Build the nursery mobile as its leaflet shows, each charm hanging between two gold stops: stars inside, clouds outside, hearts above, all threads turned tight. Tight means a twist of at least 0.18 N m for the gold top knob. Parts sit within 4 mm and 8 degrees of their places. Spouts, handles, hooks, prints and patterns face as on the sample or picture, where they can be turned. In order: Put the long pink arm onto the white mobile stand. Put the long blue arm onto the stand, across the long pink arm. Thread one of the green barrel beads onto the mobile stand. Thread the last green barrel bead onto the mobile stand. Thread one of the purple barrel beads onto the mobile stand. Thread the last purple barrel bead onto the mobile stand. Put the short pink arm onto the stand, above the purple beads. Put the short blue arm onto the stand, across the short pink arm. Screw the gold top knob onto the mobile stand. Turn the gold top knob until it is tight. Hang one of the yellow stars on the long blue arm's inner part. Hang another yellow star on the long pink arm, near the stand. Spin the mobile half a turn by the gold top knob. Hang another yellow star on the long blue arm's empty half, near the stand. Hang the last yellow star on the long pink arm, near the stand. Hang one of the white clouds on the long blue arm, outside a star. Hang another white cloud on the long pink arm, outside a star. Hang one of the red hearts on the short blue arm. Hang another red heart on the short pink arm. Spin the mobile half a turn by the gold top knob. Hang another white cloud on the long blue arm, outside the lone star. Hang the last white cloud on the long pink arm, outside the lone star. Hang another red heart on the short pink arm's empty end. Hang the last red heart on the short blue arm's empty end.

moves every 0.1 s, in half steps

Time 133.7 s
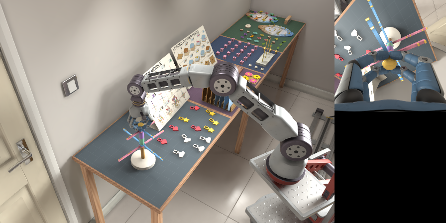C541 R473762517501600500404501472000t519490629i518507629m482507629r482491630e561673494

R500502500500620500500
R500500500500620500500
R500500500500620502500
R500500500500620502500
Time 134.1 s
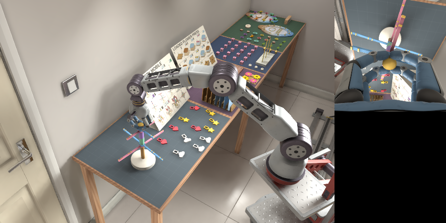C541 R473762518501600500415501553000t519490629i518507629m482507629r482491630e561673495

R500500498500618500500
R500502500500618500500
R500500498500620502500
R500500498500620502500
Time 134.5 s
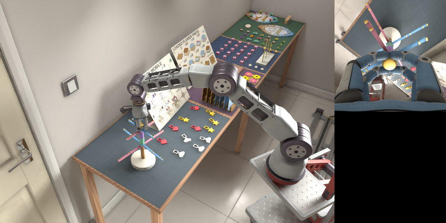C541 R473762518501600500481500598000t519490629i518507629m482507629r482491630e561673495

R500500498500620500500
R500500500500618500500
R500500498500618500500
R500500498500620502500
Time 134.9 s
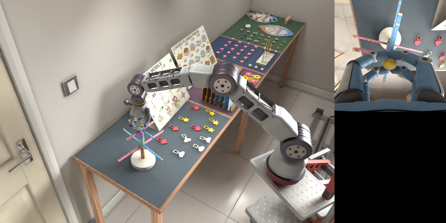C541 R473762518501600500559500580000t519490629i518507629m482507629r482491630e561673495

R500500498500620500500
R500500498500616500500
R500500498500596500500
R500500498502572500500
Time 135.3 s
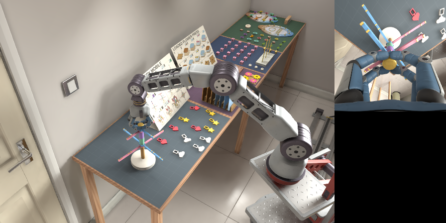C541 R473762518501600500599499516000t519490629i518507629m482507629r482491630e561673494

R500500500500540500500
hold
hold
Ri500493497r500507497
Rt499500500i500498499m500498499r500503498
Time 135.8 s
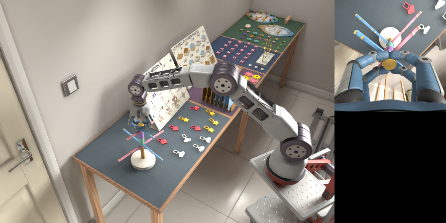C541 R473762518501600500600499498001t519490629i518507630m482507629r482491630e561673494

Rt500495501i500506500m500506500r500496500
Rt500491502i500511501m500511501r500491501
R500502500t500492502i500511501m500511501r500491501
Rt500494501i500510501m500509501r500491501
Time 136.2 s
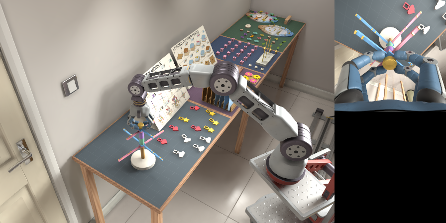C541 R473762518501600500600499498019t519482631i518517631m482517630r482483631e561673494

Rt500498499i500504500m500504500r500496500
Rt500500499i500501500m500501500r500499500
R500500500500496500500i500499500r500501500
R500498500500478500500
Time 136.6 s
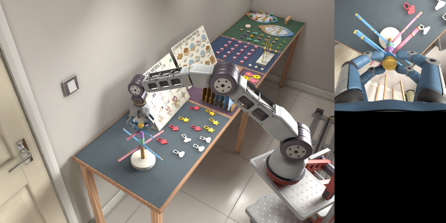C541 R473762518501600500600499501022t519481630i518519631m482519630r482481631e561673495

R500496500502452500500
R500494500502420500500
R500494500500396500500
R500496500500384500500
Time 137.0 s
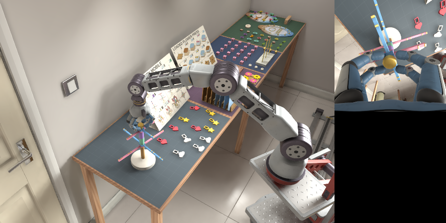C541 R473761518501600500583499556021t519481630i518519631m482519630r482481631e561672494

R498498500500382500500
R498500500500382500500
R500502500500380498500
R500500500500380500500
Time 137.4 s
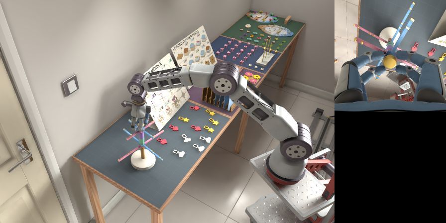C541 R473761518501600500515500599021t519481630i518519631m482519630r482481631e561673494

R500500500500380500500
R500500502500382500500
R500500500500382500500
R500500500500382500500
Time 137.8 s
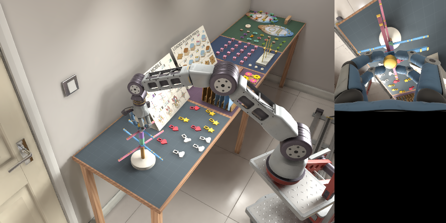C541 R473761518501600500446500584021t519481630i518519631m482519630r482481631e561673494

R500500500500380500500
R500500500500380500500
R500500500500380500500
R500500500500382500500
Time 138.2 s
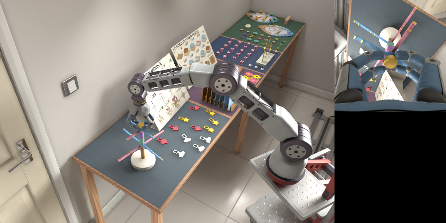C541 R473761518500600500400500506021t519481630i518519631m482519630r482481631e561672494

R500500500502382500500
R500500500502382500500
R500500500500380500500
R500502500500380498500
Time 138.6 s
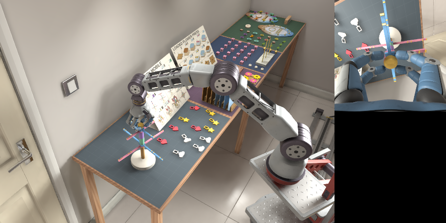C541 R473761518500600500428500430021t519481630i518519631m482519630r482481631e561672494

R500500500500380498500
R500500498500382500500
R500500500500382500500
R500498500500380500500
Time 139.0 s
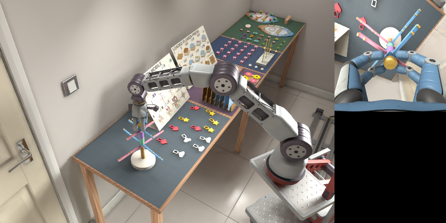C541 R473761518501600500502500400021t519481630i518519631m482519630r482481631e561673494

R500500500500380500500
R500500500500382500500
R500500500502386500500
R500500500502404500500
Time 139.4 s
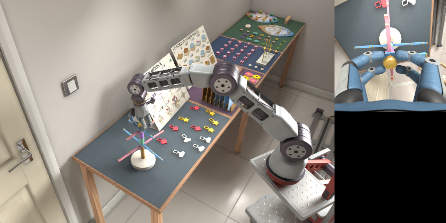C541 R473761518501600500574500433021t519481630i518519631m482519630r482481631e561673494

R500500500500428500500
R500500500500460500500
hold
R500500500500498500500
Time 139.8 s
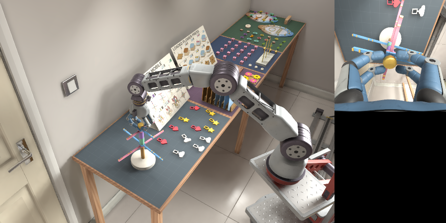C541 R473761518501600500588500453021t519481630i518519631m482519630r482481631e561672494

hold
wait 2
Rt500501500i500498500m500498500r500502500
Rt500505500i500495500m500495500r500505500
Ri500495500r500505500
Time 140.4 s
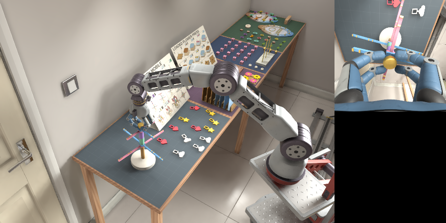C541 R473761518501600500588499453018t519483630i518517631m482517630r482483631e561673494

Ri500495500m500495500r500505500
Rt500503500i500495500m500495500r500505500
Ri500495500m500495500r500505500
Rt500503500i500495500m500495500r500500499
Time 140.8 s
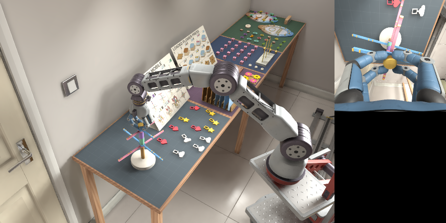C541 R473761518501600500588499453006t519488630i518510631m482511631r482488631e561673494

Rt500503500i500495500m500500499r500499499
R500500500t500504500i500499500m500501500
Rt500504500i500501500
Rt500504500
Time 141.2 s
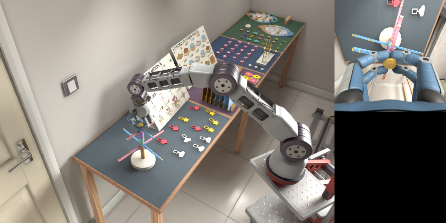C541 R473761518501600500588499453001t519492631i518510631m482512631r482487631e561673494

Rt500504500
Rt500500499i500497498m500498499r500502499
Rt500502497i500493496m500494496r500506497
Rt500504496i500490494m500490494r500509495
Rm500491496
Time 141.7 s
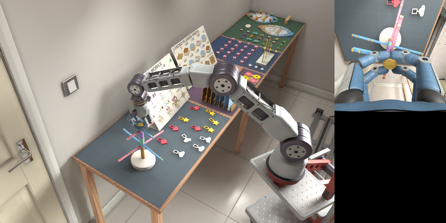C541 R473761518501600500588499453000t519493629i518507629m482510630r482489630e561673494

R500498500500504500500t500503498i500494497m500494497r500506497
R500500500500524500500m500494497
R498504500500548500500
R498510498500580500500
